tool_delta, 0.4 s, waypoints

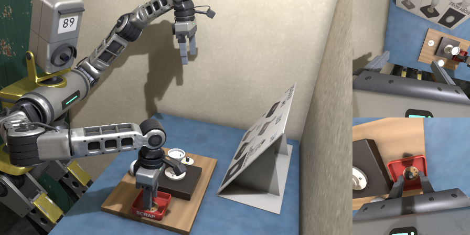R -36 636 733, 0 100 0, -26 0 -97, 40. L 63 344 1134, 17 98 -4, -27 1 -96, 110. Base. Camera 688, 3 46 89, 100 -5 0

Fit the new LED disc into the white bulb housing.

R505474421500500500500 L499500500500499500500 B500500500
